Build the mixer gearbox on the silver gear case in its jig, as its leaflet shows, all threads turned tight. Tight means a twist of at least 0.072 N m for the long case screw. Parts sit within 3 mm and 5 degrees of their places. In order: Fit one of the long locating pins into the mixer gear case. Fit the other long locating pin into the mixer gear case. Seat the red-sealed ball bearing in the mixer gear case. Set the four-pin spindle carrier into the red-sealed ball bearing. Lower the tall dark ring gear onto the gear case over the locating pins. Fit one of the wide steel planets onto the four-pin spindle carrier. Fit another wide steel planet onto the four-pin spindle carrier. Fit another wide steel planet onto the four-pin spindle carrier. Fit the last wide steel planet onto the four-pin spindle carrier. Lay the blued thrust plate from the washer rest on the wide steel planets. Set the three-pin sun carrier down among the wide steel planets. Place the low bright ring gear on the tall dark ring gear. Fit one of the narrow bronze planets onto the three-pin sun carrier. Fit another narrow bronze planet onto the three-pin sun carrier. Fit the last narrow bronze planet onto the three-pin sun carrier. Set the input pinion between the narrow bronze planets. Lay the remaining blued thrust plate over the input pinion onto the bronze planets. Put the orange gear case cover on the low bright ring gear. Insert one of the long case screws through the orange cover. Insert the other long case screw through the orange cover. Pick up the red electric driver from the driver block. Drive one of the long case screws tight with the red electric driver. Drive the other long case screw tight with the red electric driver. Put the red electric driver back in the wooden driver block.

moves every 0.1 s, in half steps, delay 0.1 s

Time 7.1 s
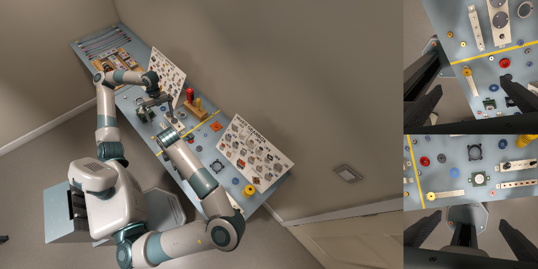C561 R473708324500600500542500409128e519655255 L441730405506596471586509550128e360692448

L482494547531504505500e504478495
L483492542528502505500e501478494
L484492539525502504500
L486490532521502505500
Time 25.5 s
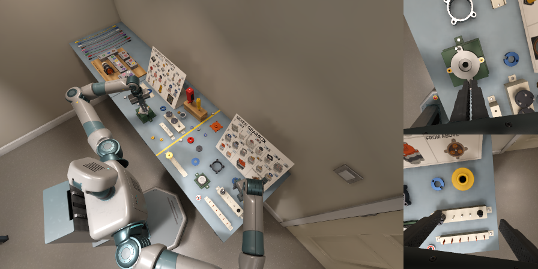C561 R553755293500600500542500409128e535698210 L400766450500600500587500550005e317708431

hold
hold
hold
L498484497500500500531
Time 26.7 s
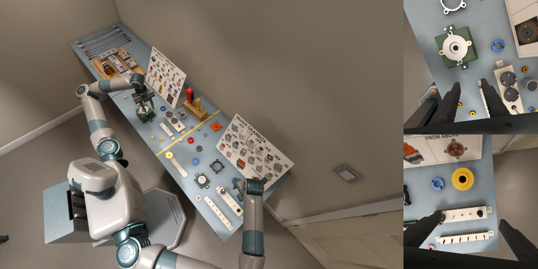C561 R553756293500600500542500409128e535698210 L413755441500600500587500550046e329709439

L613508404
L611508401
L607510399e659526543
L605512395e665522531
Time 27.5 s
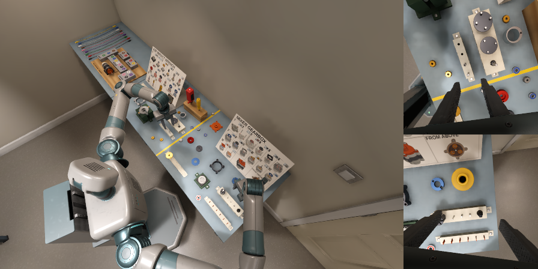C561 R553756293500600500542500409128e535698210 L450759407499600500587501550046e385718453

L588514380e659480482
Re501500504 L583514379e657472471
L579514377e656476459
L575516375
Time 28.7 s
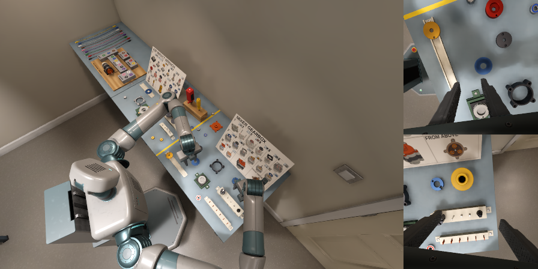C561 R553756293500600500542500409128e535698210 L484767349499600500587501550046e452715428

L537516360
L533516358
L530518357
Re502502503 L524530362e573510379
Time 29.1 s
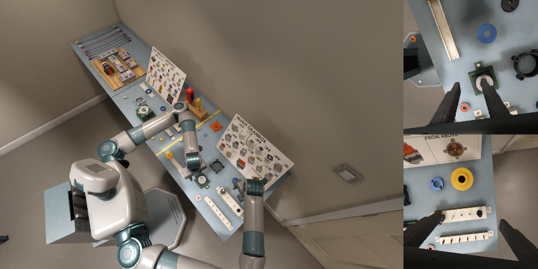C561 R553756292500600500542500409128e535698210 L492771323499600500587501550046e473716404

L519550373
L514566396
L508574425499500498500
L503560456
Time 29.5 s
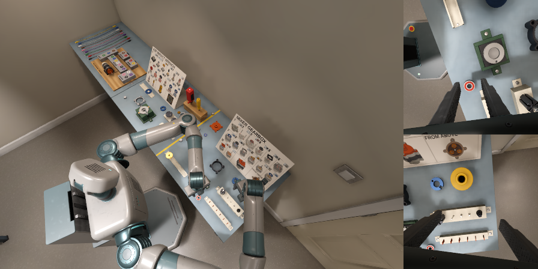C561 R553756292500600500542500409128e535698210 L495780305499600501587500550046e481720387

L500536480
hold
L499504498
hold
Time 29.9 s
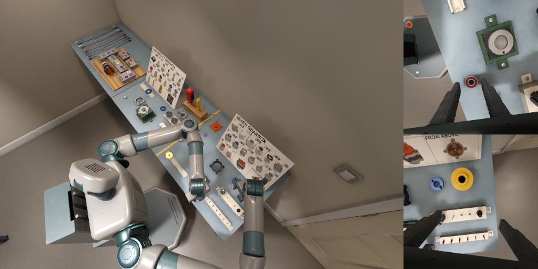C561 R553756293500600500542500409128e535698210 L496785302500600500587500550046e482723385

hold
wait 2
L497498502
L495498504
hold
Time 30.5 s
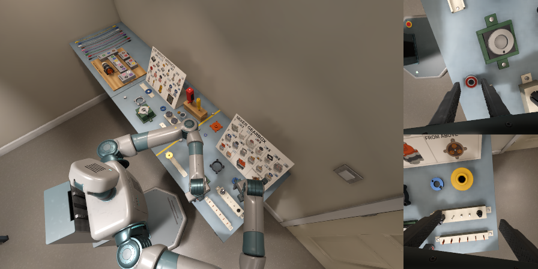C561 R553756292500600500542500409128e535698210 L495785302500600500587500550046e482723385

hold
hold
hold
L500508503
L500516503
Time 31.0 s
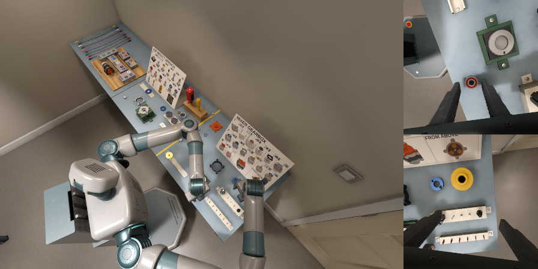C561 R553756292500600500542500409128e535698210 L495785302500600500587500550046e482724385

L498522504
L498522504
L498516501
hold
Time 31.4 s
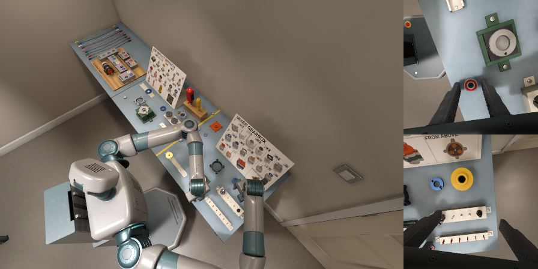C561 R553756292500600500542500409128e535698210 L496789303500600500587500550046e482726386

hold
hold
L497500502500500500460
L497498502500500500460
L497498502500500500464
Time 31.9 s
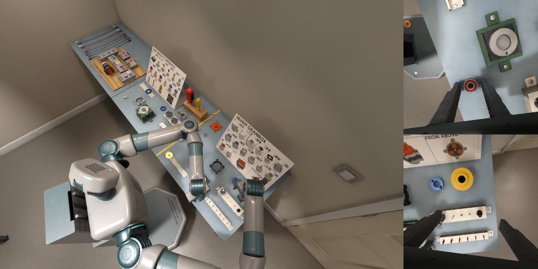C561 R553756292500600500542500409128e535698210 L496789302500600500587500550031e482726386

hold
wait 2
L498472504
L497444512
L494414536
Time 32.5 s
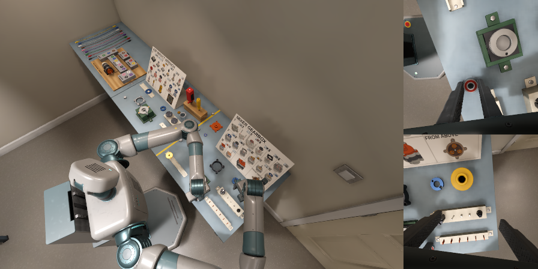C561 R553756292500600500542500409128e535698210 L496789303499600500587500550031e482726386

L487400564
L482410594
L475432619
L469456635
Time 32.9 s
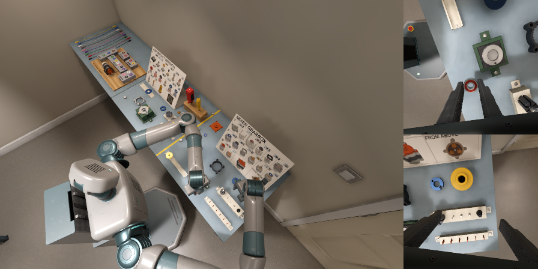C561 R553756292500600500542500409128e535698210 L494773313500600500587500550031e476716398

L467472642
L461480644
L457484642
L452486643
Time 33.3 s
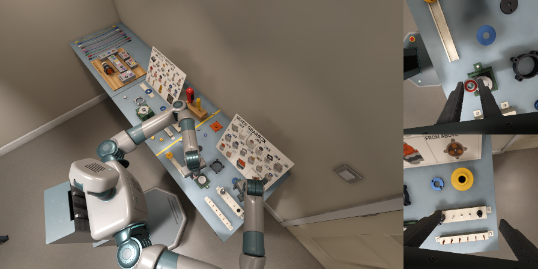C561 R553756293500600500542500409128e535698210 L490769333500600499587500550031e466714413

L450486642
L446486640
L442486638
L438486636e359498589
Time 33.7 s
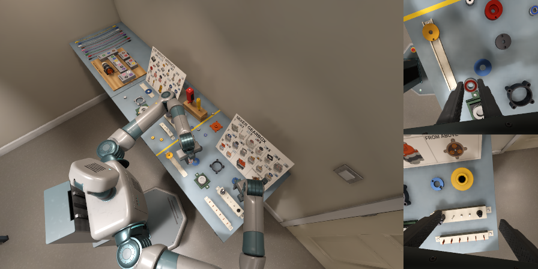C561 R553756293500600500542500409128e535698210 L481766358500600499587500550031e442715435

L435486636e352498582
L428486633e345498572
L424486631e342500562
L421486626e340500551
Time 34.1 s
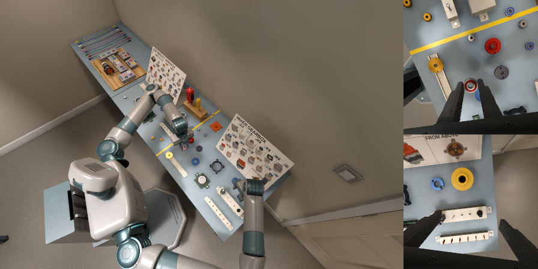C561 R553756293500600500542500409128e535697210 L472765378500600499587500550031e423715445

L420486624e340500538
L416486622e336498529
L412486620
L406484617
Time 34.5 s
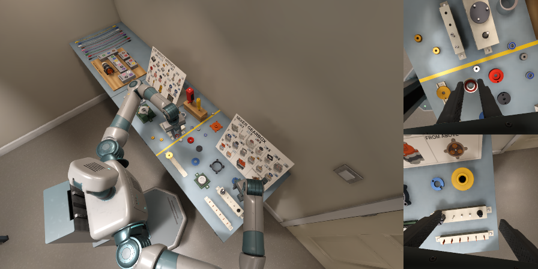C561 R553756293500600500542500409128e535698210 L459763398500600499587500550031e397714452

L404486613
L399484610
L397486606
L393484604
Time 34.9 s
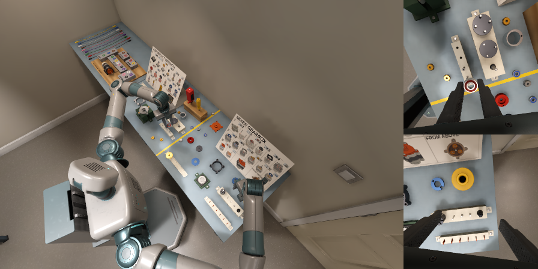C561 R553755293500600500542500409128e535698210 L442760419500600499587500550031e363714452

L392484603
L388484598
L386484595
L383486591e382496449
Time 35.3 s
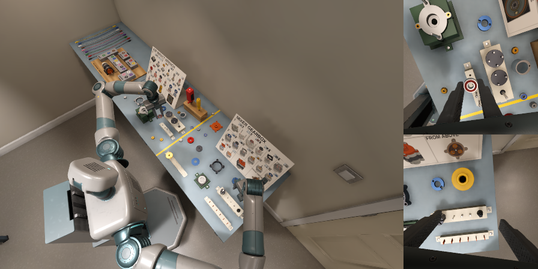C561 R553755293500600500542500409128e535698210 L427759434500600499587500550031e345713447

L381488588e390502446
L380492584
L383500577
L400524562
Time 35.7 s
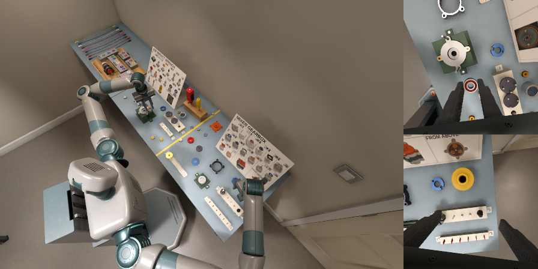C561 R553755293500600500542500409128e535698210 L408757449500600499587500550031e326712438

L422550546
L451566528
L473570514
L489550505
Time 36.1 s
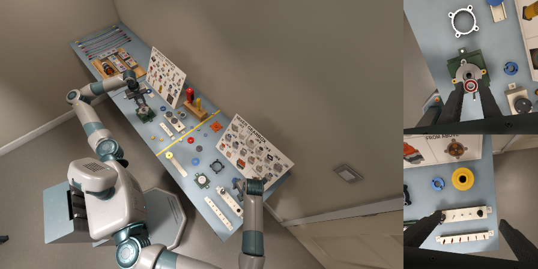C561 R553755293500600500542500409128e535698210 L394763458500600500587500550031e315712430

hold
L498508497
hold
hold
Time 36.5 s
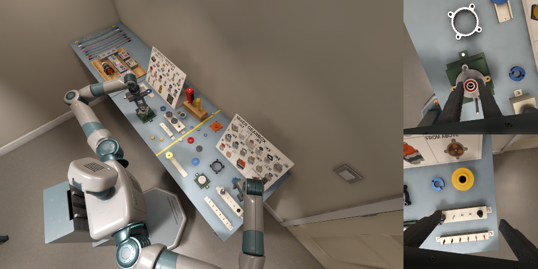C561 R553756293500600500542500409128e535698210 L393770459500600500587500550031e314711428

hold
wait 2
L501496494
hold
hold
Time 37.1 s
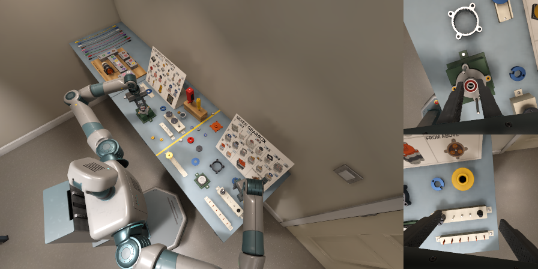C561 R553755293500600500542500409128e535698210 L393770458500600500587500550031e313711428

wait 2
L500500497
L500504497
L499508496
L499510496
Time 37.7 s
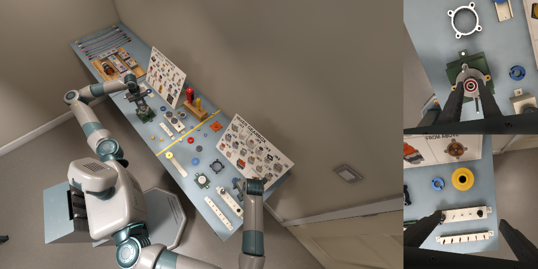C561 R553755293500600500542500409128e535698210 L393771458500600500587500550031e314711428

L499508496
L500508497e502510503
L499508498e501508502
L499508498
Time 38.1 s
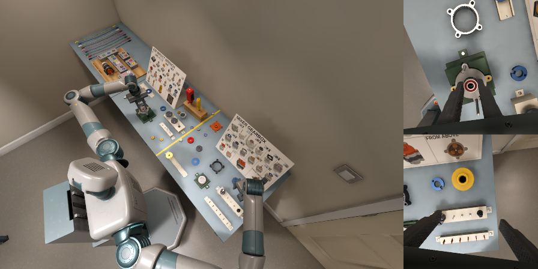C561 R553755293500600500542500409128e535698210 L393772458500600500587500550031e314711428

hold
hold
hold
hold
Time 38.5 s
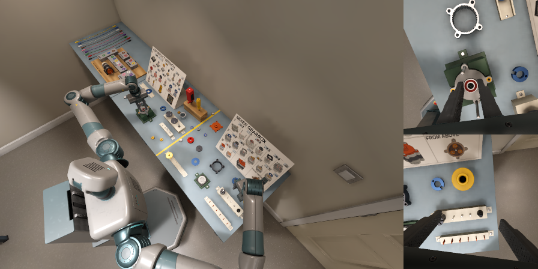C561 R553756293500600500542500409128e535698210 L393774458500600500587500550031e313712428

L500498497503500500500
L500496497507500503500
L500496497509500506500
L500494497513500508500
L500496497512500506500
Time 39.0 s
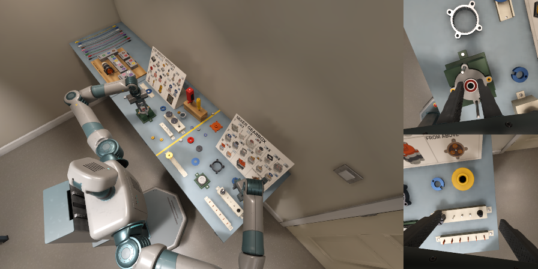C561 R553755293500600500542500409128e535698210 L393773458498600503587500550031e314712429

L500496497509500506500
L499498496505500504500
hold
hold
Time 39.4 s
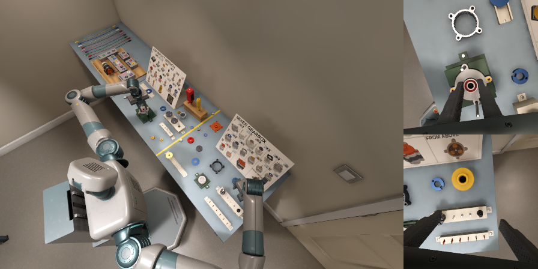C561 R553755293500600500542500409128e535698210 L393773458494599509587501550031e315711430

hold
L500498497500500500510
L500498497500500500506
hold
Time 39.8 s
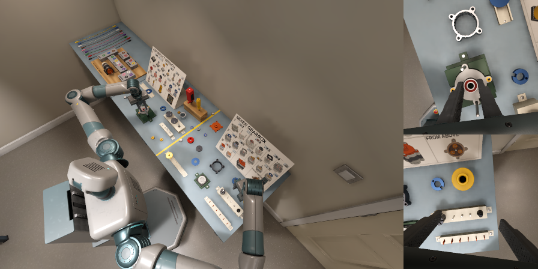C561 R553755293500600500542500409128e535698210 L393773458494599509587501550032e315711430

hold
L499494498
L504472499498500497500
L514446502495500496500
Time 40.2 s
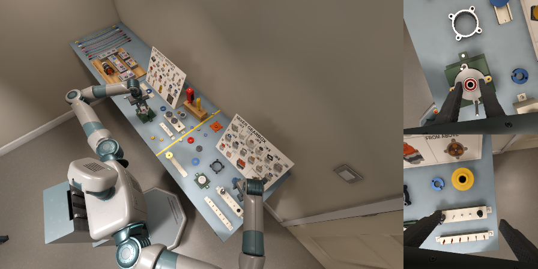C561 R553756293500600500542500409128e535698210 L393773458494599509587501550037e315711430

L542424507494500495500
L573418509492500496529
L602436508492500496500
L623464503492500496500
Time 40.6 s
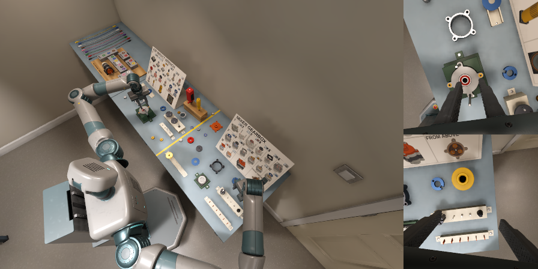C561 R553755293500600500542500409128e535698210 L398763459496600506587500550038e320711433

L633496490492500496500
L637518475494500495500
L634532457
L627538448
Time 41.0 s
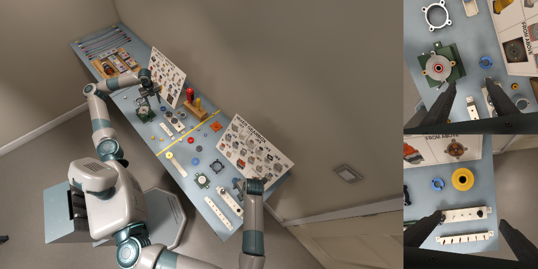C561 R553756293500600500542500409128e535698210 L419761459498600501587501550066e338713444

L603542448
L574544456
L543532471
L520518483499500498500
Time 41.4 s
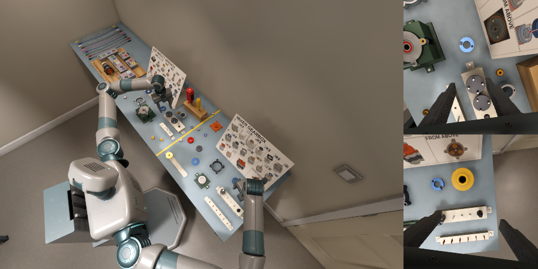C561 R553756293500600500542500409128e535698210 L438768451499600501587500550066e355716450

L507504493
hold
hold
L499504498
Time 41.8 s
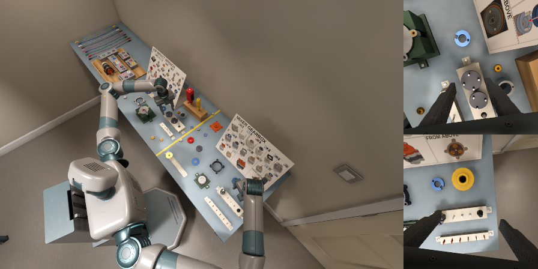C561 R553755293500600500542500409128e535698210 L440770450500600500587500550066e356716450

L500514500
L500528500
L500536500
L499536498
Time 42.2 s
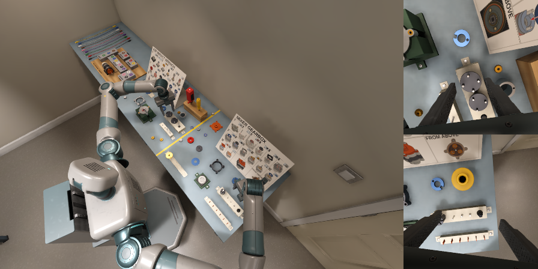C561 R553755293500600500542500409128e535698210 L440774450500600500587500550066e356716450

L499528498
L499516498
hold
hold
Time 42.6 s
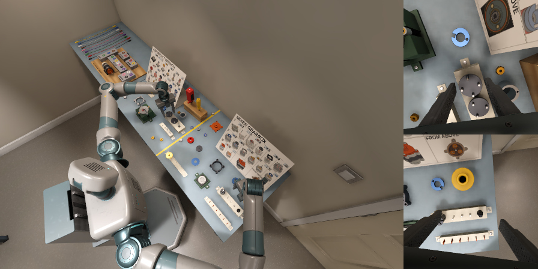C561 R553755293500600500542500409128e535698210 L440777450500600500587500550066e355717450

hold
L499498496500500500460
L499498496500500500460
L499498496500500500460
L499498498500500500490
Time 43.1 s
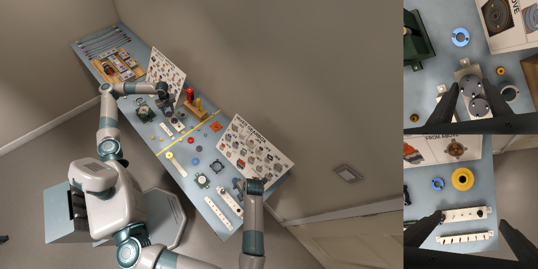C561 R553755293500600500542500409128e535698210 L440778450500600500587500550051e355717450

L499498498500500500490
L499498498500500500490
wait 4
L499474498
L499448498
L497418502
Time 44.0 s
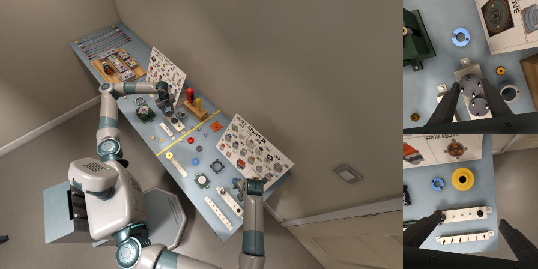C561 R553756293500600500542500409128e535698210 L440776450500600500587500550051e355717450

L490404510
L471410531
L449426552
L425446567
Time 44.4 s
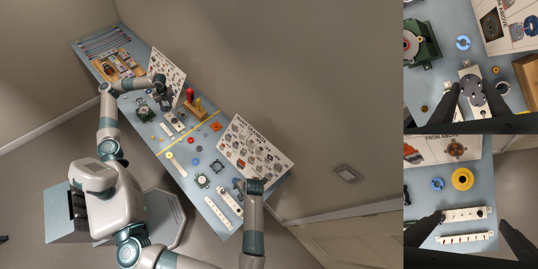C561 R553756293500600500542500409128e535698210 L438763453500600500587500550051e356715450

L407460569
L392470558
L384476541e409492467
L378480516e405496460
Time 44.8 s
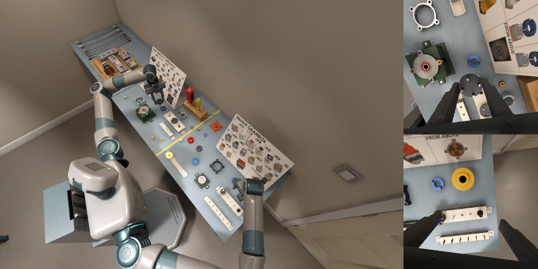C561 R553755293500600500542500409128e535698210 L423757464500600499587500550051e345713447

L378484494e400502454
L379492472
L385502457
L407518456500500500500e410486439
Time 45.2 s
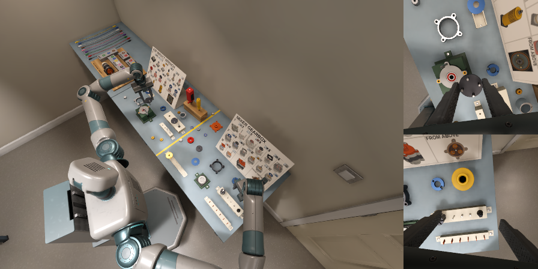C561 R553755293500600500542500409128e535698210 L404755463500600500587500550051e328712439

L434530463
L464526477
hold
L495504494
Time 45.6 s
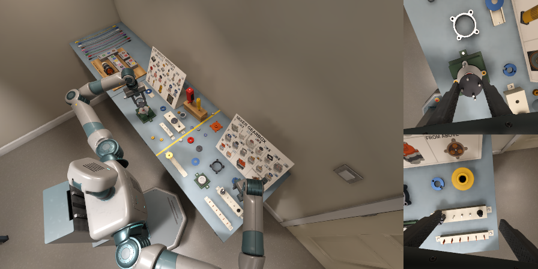C561 R553755293500600500542500409128e535698210 L393759458500600500587500550051e316711430

hold
hold
hold
L499502498501500502500
L499506498504500502500
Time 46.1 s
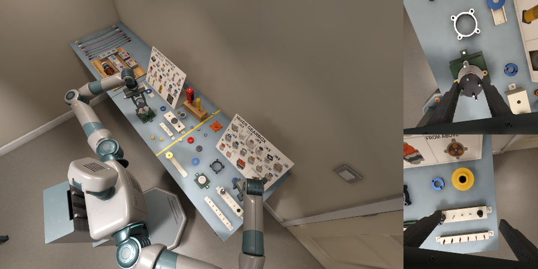C561 R553755293500600500542500409128e535698210 L393760458500600500587500550051e315710429

L499514498
L498518497
L498524497
L498530497
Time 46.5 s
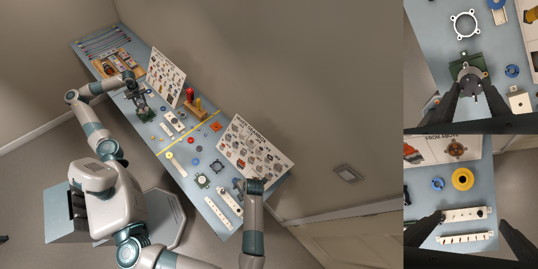C561 R553755293500600500542500409128e535698210 L393763458499600502587500550051e314710429

L499532498
L499534498
L498534497
L498532497
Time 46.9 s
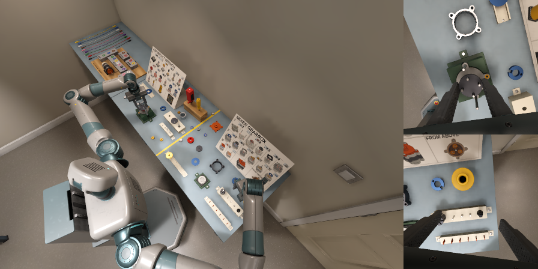C561 R553755293500600500542500409128e535698210 L393768458499600502587500550051e314710429

L498526497
L499518498
hold
hold
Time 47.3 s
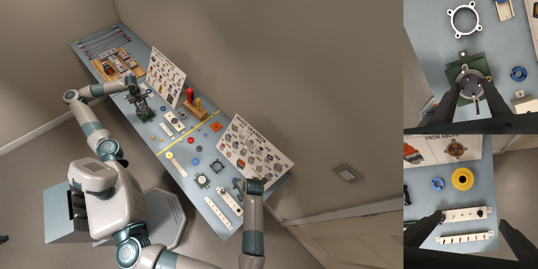C561 R553755293500600500542500409128e535698210 L393773458499600502587500550051e313710428

hold
hold
L500498497501500502510
L500498497501500502507
hold
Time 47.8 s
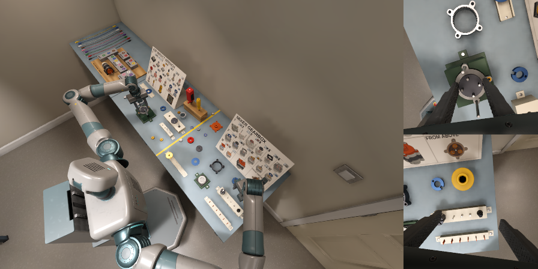C561 R553755293500600500542500409128e535698210 L393773458499600502587500550060e314710428

hold
L498484497
L499460496499500498500
L507440490
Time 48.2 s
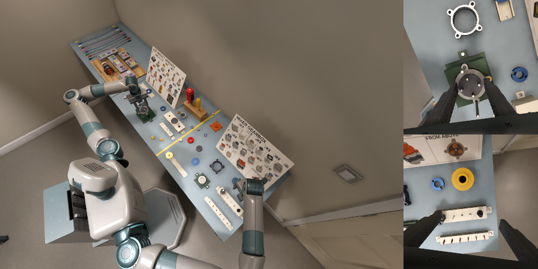C561 R553756293500600500542500409128e535698210 L393772458498600502587500550058e314709428

L524432478e524508520
L547442459499498498531
L573462437
L593480421497496500500
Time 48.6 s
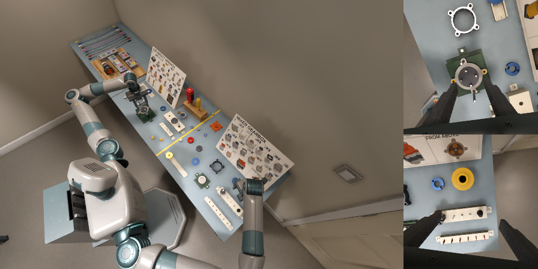C561 R553755293500600500542500409128e535698210 L397763454500600501586500551088e318710432

L605492410497496500500
L610498406497496500500
L610500403499496498500
L610502403499496498500
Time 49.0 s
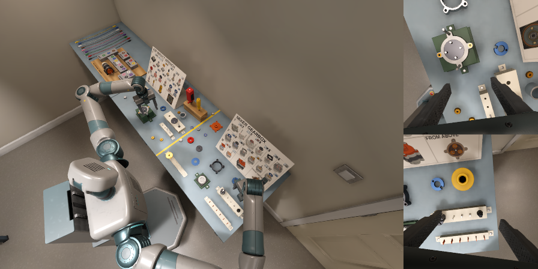C561 R553756293500600500542500409128e535698210 L415761441499600500585500552089e334712442

L612502405499496498500
L612504405499496498500
Re501502502 L613504404500496500500e658512542
L612506405500496500500
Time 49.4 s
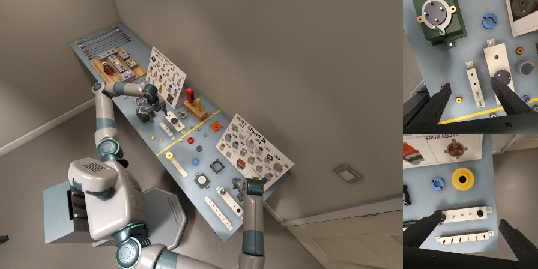C561 R553755293500600500542500409128e535698210 L433762426500600500584500554089e357715450

L612506405500496500500
L612508405499496498500
L612510405499496498500
L612510405499496498500
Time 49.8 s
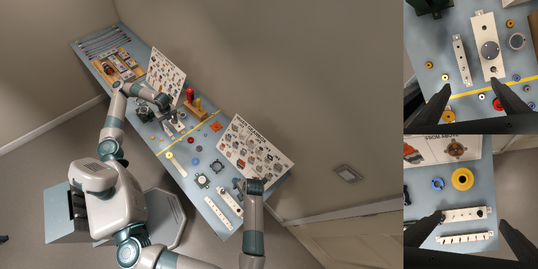C561 R553756293500600500542500409128e535698210 L451764411499600500583500556089e384716453

L612512405499496498500
L612512405499496498500e661506470
Re501502502 L612512405499496498500e655502462
L612510405500496497500e648480455
